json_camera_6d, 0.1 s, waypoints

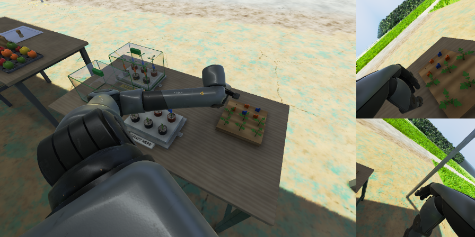R 552 102 80, 0 64 77, 78 -48 40, 96, tips 17 -13 122, 29 106 123, 6 107 125, -18 107 121. L 191 -70 734, 1 65 76, -55 64 -53, 18, tips 17 -30 123, 25 -64 125, 6 -64 125, -13 -40 66. Base. Head 52 50. Camera 1445, 0 -64 -77
{"right": {"position": [0.552, 0.102, 0.080], "rotation": [-0.622, -0.600, 0.504, 0.783, -0.477, 0.399], "gripper": 0.096, "thumb": [0.017, -0.013, 0.122], "index": [0.029, 0.106, 0.123], "middle": [0.006, 0.107, 0.125], "ring": [-0.018, 0.107, 0.121]}, "left": {"position": [0.191, -0.070, 0.734], "rotation": [0.832, 0.419, -0.363, -0.555, 0.639, -0.533], "gripper": 0.018, "thumb": [0.017, -0.030, 0.123], "index": [0.025, -0.064, 0.125], "middle": [0.006, -0.064, 0.125], "ring": [-0.013, -0.040, 0.066]}, "base": [0.000, 0.000, 0.000], "head": [0.899, 0.873]}

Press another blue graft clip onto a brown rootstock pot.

{"right": {"position": [0.552, 0.102, 0.080], "rotation": [-0.622, -0.600, 0.503, 0.783, -0.477, 0.399], "gripper": 0.096, "thumb": [0.017, -0.013, 0.122], "index": [0.029, 0.106, 0.124], "middle": [0.006, 0.107, 0.125], "ring": [-0.018, 0.107, 0.121]}, "left": {"position": [0.317, -0.063, 0.764], "rotation": [0.881, 0.363, -0.303, -0.473, 0.672, -0.570], "gripper": 0.018, "thumb": [0.017, -0.029, 0.123], "index": [0.025, -0.064, 0.125], "middle": [0.006, -0.064, 0.125], "ring": [-0.013, -0.040, 0.066]}, "base": [0.000, 0.000, 0.000], "head": [0.887, 0.872]}
